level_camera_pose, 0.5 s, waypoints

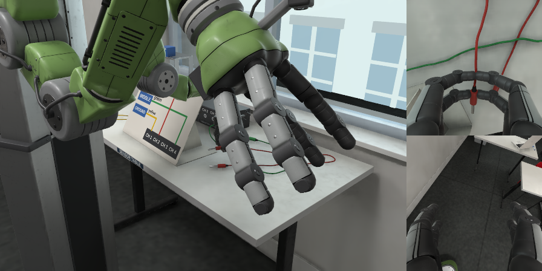R 93 148 286, 52 71 -48, -53 -18 -83, 126, tips 18 -74 147, 18 74 147, -18 74 147, -18 -74 147. L 83 569 1208, 0 100 0, 32 0 -95, 0, tips 19 7 130, 18 -4 129, -18 -12 129, -18 12 129. Base. Camera 609, 0 39 92, 100 0 0
R523537321552571452447482417126t500500500i500500500m500500500r500500500 L521642552500600500532500405000t500500500i500500500m500500500r500500500 B500500500

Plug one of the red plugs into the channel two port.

L522625559487599507498507400000t500488492i500518486m500517490r500482489
